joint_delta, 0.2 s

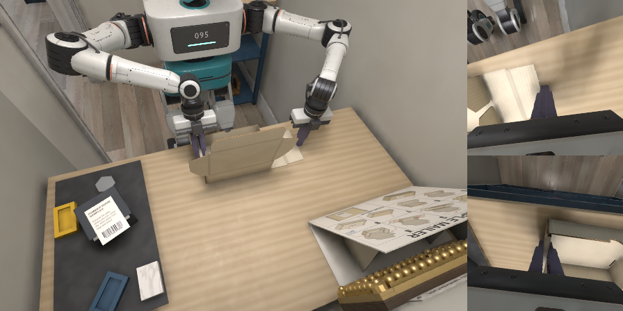R joints 114 28 -114 112 -95 69 -94, 483 -98 29, 34 -1 -94, 2 100 0, 9. L joints 97 50 -97 92 -86 88 -145, 505 281 13, 1 0 -100, 12 99 0, 0. Torso joints 229. Base. Camera 938 -168 751, -50 21 -84, 31 95 6

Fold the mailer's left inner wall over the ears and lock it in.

R499499500498501498500498 L500552514572477449527501 B500500500
